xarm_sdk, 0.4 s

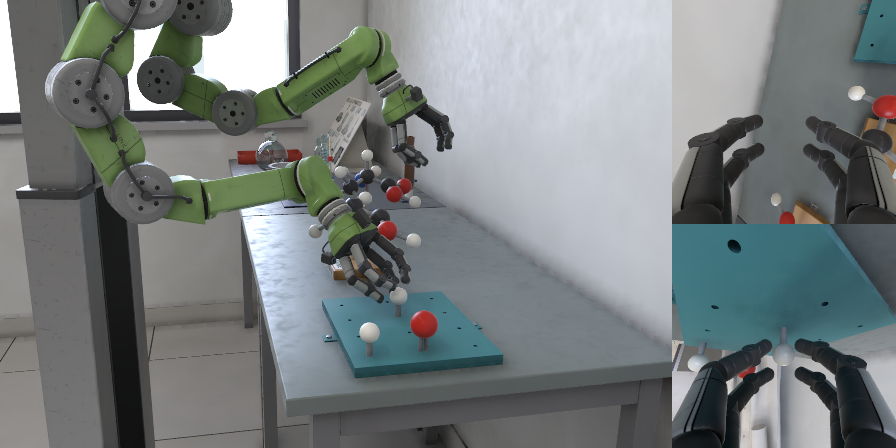R 480 -154 51, 61 -46 -64, 60 80 0, 24, tips 19 -20 146, 18 20 146, -18 20 146, -18 -20 146. L 568 153 237, 54 -5 -84, -78 -42 -47, 47, tips 18 31 146, 18 -31 146, -18 -31 146, -18 31 146. Base. Camera 448 -1222 444, -6 97 -26, 100 6 0
right.set_servo_cartesian([480.3, -153.9, 51.1, 179.9, 49.9, 142.8])
right.set_gripper_position(163)
right.move_thumb(18.7, -20.3, 146.4)
right.move_index(18.4, 19.9, 146.5)
right.move_middle(-18.4, 20.2, 146.5)
right.move_ring(-18.4, -19.9, 146.4)
left.set_servo_cartesian([568.3, 152.6, 236.6, -150.9, -15.4, -70.0])
left.set_gripper_position(315)
left.move_thumb(18.3, 31.3, 146.4)
left.move_index(18.4, -31.5, 146.3)
left.move_middle(-18.4, -31.0, 146.3)
left.move_ring(-18.4, 31.4, 146.4)
base.move(0.0, 0.0, 0.0)

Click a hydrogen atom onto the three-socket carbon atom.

right.set_servo_cartesian([489.5, -160.6, 41.2, 179.9, 49.9, 142.8])
right.set_gripper_position(73)
right.move_thumb(18.8, -13.3, 146.4)
right.move_index(18.4, 12.1, 146.5)
right.move_middle(-18.4, 12.4, 146.5)
right.move_ring(-18.4, -12.2, 146.5)
left.set_gripper_position(316)
left.move_thumb(17.9, 31.9, 146.1)
left.move_index(18.4, -31.4, 146.3)
left.move_middle(-18.4, -31.6, 146.3)
left.move_ring(-18.4, 31.3, 146.5)
